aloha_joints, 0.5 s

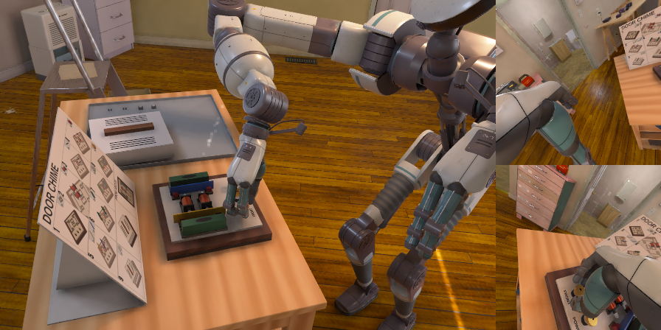R joints 136 55 -108 127 58 -58 61, 664 -127 65, -1 0 -100, 93 36 -1, 30, tips 20 33 153, 34 82 154, 8 85 154. L joints 130 70 -67 129 76 -94 61, 617 291 294, 0 0 -100, -100 -9 0, 119, tips 22 14 152, 30 -130 154, 6 -130 154. Torso joints 314. Base. Camera 1180 470 732, -54 -62 -57, -78 63 5
[2.265, 1.229, -1.162, 2.255, 1.328, -1.634, 1.058, 1.00, 0.022, 0.014, 0.152, 0.030, -0.130, 0.154, 0.006, -0.130, 0.154, 2.372, 0.967, -1.878, 2.218, 1.018, -1.018, 1.070, 0.25, 0.020, 0.033, 0.153, 0.034, 0.082, 0.154, 0.008, 0.085, 0.154, 0.314, 0.000, 0.000, 0.000]

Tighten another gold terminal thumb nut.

[2.281, 1.231, -1.182, 2.253, 1.330, -1.627, 1.058, 1.00, 0.022, 0.014, 0.152, 0.030, -0.130, 0.154, 0.006, -0.130, 0.154, 2.441, 1.004, -1.943, 2.129, 1.374, -0.765, 0.405, 0.23, 0.021, 0.034, 0.153, 0.034, 0.082, 0.154, 0.009, 0.082, 0.154, 0.313, 0.000, 0.000, 0.000]
